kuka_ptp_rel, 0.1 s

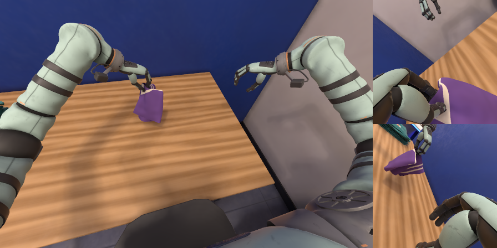R joints 24 74 8 107 124 -81 0, 484 -343 1040, 17 17 -97, 67 71 24, 38, tips 13 14 105, 18 65 105, 3 65 105. L joints 75 30 -32 79 110 -97 5, 567 17 1020, 2 -6 -100, -24 97 -7, 0, tips 15 -37 102, 17 -49 105, 3 -45 104. Torso joints 224. Base. Head -15 45. Camera 148 -23 1339, 57 -18 -80, -26 -97 4

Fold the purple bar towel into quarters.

R: GRIP(38.0)
